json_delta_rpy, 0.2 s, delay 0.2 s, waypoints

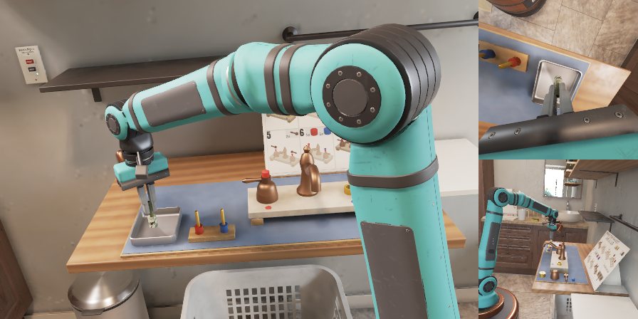R 558 433 860, 0 0 -100, -37 93 0, 7. Camera -289 292 1364, 90 -8 -44, -14 -99 -9

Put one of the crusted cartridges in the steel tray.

{"arm": {"position": {"x": 2.6, "y": -0.5, "z": -31.4}, "rotation": {"roll": -0.3, "pitch": -0.2, "yaw": 0.0}, "grip": 0.00}}
